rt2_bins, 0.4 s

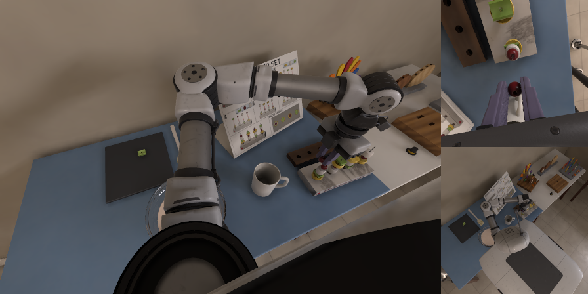R 405 -427 164, 0 1 -100, -100 4 0, 18. Base. Head -22 52. Camera 239 -28 606, 57 -23 -79, -38 -93 0

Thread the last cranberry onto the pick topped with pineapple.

0 125 42 128 127 127 128 218 128 128 128 128 128
